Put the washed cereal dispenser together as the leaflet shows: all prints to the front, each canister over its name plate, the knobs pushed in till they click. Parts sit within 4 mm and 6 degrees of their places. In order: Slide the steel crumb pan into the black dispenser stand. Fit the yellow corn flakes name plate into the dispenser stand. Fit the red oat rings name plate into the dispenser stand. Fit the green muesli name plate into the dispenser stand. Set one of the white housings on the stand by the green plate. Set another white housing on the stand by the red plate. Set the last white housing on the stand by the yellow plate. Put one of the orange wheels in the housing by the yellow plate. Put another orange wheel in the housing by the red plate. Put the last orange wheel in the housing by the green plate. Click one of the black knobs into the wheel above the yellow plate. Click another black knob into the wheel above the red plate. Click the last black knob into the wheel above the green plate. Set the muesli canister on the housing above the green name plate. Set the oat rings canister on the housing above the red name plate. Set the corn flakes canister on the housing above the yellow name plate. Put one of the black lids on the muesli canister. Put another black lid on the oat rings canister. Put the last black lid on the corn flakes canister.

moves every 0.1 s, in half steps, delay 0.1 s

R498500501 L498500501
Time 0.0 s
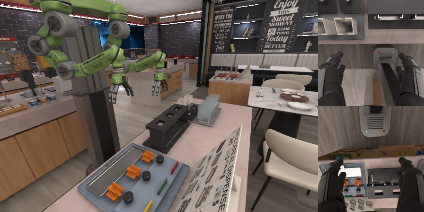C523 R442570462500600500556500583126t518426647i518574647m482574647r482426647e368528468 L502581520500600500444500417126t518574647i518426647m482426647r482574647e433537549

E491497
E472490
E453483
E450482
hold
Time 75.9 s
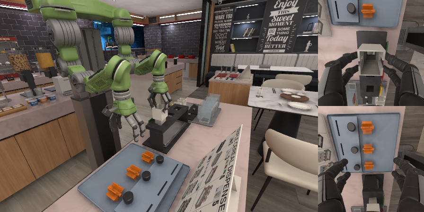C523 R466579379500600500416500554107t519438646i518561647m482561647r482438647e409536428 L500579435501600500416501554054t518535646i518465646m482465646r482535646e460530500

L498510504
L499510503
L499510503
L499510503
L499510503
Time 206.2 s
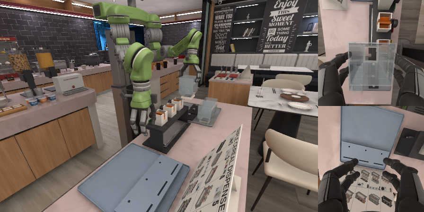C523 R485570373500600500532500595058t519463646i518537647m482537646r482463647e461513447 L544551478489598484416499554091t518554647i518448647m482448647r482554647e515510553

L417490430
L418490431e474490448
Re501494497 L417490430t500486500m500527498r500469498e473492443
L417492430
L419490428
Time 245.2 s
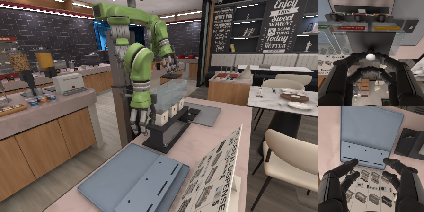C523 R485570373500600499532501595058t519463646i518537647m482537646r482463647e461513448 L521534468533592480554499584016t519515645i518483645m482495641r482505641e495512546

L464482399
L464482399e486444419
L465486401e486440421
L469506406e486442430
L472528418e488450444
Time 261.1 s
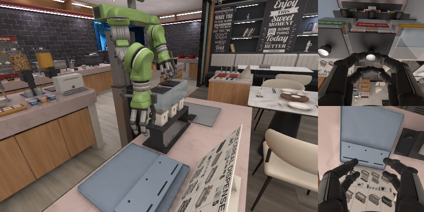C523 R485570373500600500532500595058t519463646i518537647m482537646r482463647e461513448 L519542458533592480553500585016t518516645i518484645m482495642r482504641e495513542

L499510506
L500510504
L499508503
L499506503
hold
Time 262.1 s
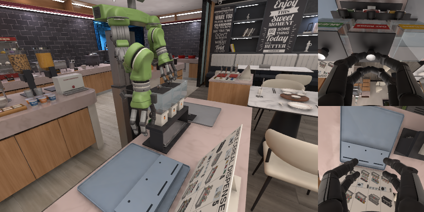C523 R485570373500600500532500595058t519463646i518537647m482537646r482463647e461513448 L519545458533592480553499585016t518516645i518484645m482495642r482504641e495514543

hold
Lt500476488i500534482m500523486r500477486
L499502503t500492497i500513496m500508496r500492496
L499504503t500501500i500500501m500499500r500501500
Lt500501500i500499500m500497500r500503500
Lt500501500i500498500m500497500r500503500
L500502504t500501500i500498500m500497500r500503500
Lt500506500i500495500m500492501r500509501
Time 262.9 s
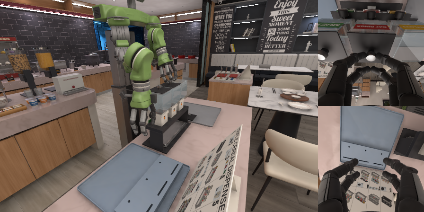C523 R485570373500600500532500595058t519463646i518537647m482537646r482463647e461513448 L519545458533592480553499584022t518518646i518481646m482491642r482508642e495515543

Lt500514500i500487500m500482503r500519503
Lt500512501m500482504r500519504
Lt500506501i500493500m500485503r500515503
Lr500508502
Lr500504501
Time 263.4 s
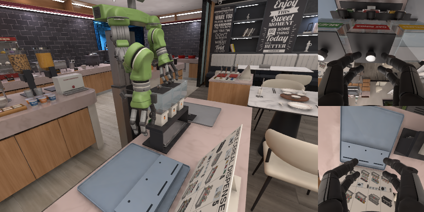C523 R485570373500600500532500595058t519463646i518537647m482537646r482463647e461513448 L519545458533592480553499585046t518531647i518469646m482473646r482527645e495515543

L499496503
L499488503
L503476508
L516456525
L533446545
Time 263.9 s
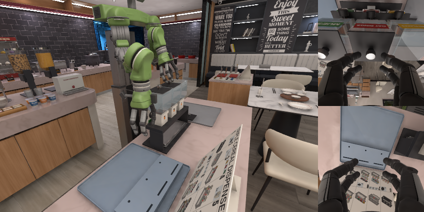C523 R485570373500600500532500595058t519463646i518537647m482537646r482463647e461513448 L519542458533592480554499584046t518530647i518469646m482469646r482530646e495513544

L550466568
L562492582
L568506587
L569508586
L568510585
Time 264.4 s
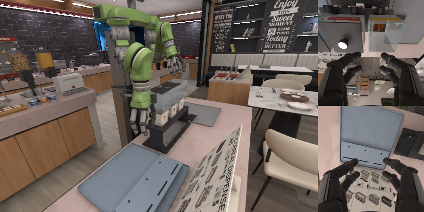C523 R485570373500600500532500595058t519463646i518537647m482537646r482463647e461513447 L534537477533592479554500584045t518530647i518469646m482469646r482530646e501517558

L567510583
L566510586
L566514586500500500500
L564526582
L558540577
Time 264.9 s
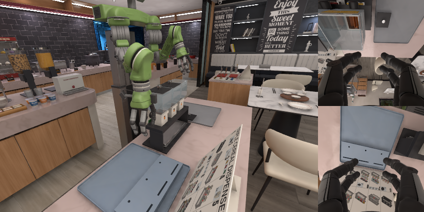C523 R485570373500600500532500595058t519463646i518537647m482537646r482463647e461513447 L552540499533592478554501584045t518530647i518469646m482469646r482530646e505524574

L551562565
L538580549
L522594531
L512600519
L504604510
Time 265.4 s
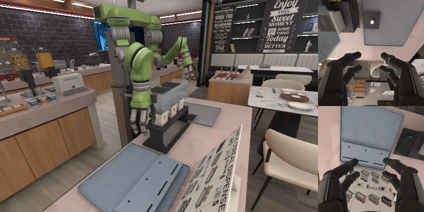C523 R485570373500600500532500595058t519463646i518537647m482537646r482463647e461513447 L563560511533592479554500584045t518530647i518469646m482469646r482531646e503536584

L500606504
L498606504
L498604504
L498604501
L498604501
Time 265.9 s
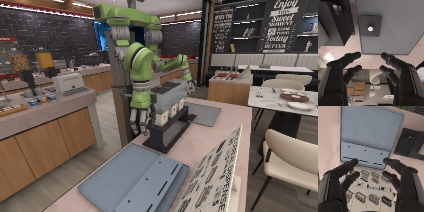C523 R485570373500600500532500595058t519463646i518537647m482537646r482463647e461513447 L563586512533592480554500584045t518530647i518469646m482469646r482531646e500545588

L498604501
L497600502
L498582501
L498562501
L498534501
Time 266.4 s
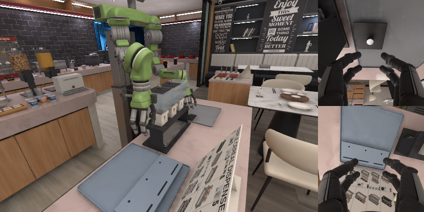C523 R485570373500600500532500595058t519463646i518537647m482537646r482463647e461513447 L563613512533592480554499584045t518530647i518469646m482469646r482531646e500551589

hold
hold
hold
L499498503
L499502503t500497500i500502500m500502500r500498500
L498518501t500491500i500508500m500508500r500492500
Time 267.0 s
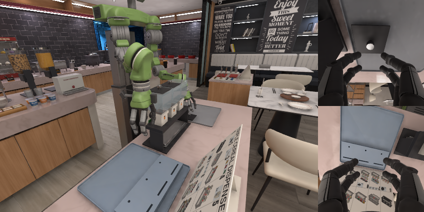C523 R485570373500600500532500595058t519463646i518537647m482537646r482463647e461513447 L563617512533592479554500584045t518530647i518469646m482469646r482531646e499552589

L498534501t500488500i500512500m500511500r500488500
L497542502t500488500i500512500m500511500r500488500
L497540502t500494500i500510500m500510500r500495500
L498526501498500501500t500496500i500505500m500504500r500495500
Li500502500m500501500r500499500
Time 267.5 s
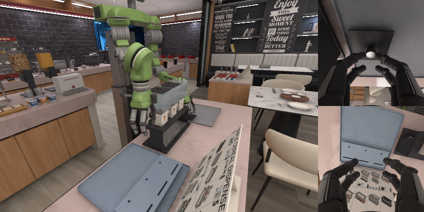C523 R485570373500600500532500595058t519463646i518537647m482537646r482463647e461513447 L563626512533592479554500584021t518517647i518481647m482481646r482518647e500554588

Lt500489496i500512495m500510496r500488496
Lt501482492i500523490m500520491r500479490
Lt501482492i500524489m500520491r500479490
Lt500485493i500521491m500510495r500490495
Lt500491496i500513495m500499500r500500501
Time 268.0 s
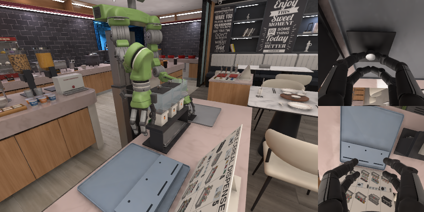C523 R485570373500600500532500595058t519463646i518537647m482537646r482463647e461513447 L563627512532592479554500584018t518516647i518482646m482494642r482505642e500554588

Lt500495498i500507497m500494502r500506502
L498492504t500493498i500509497m500496502r500504502
L499456503t500488495i500516494m500504498r500496498
L501414502t500484494i500522491m500512495r500488495
L501394502t500483492i500525489m500514493r500486493
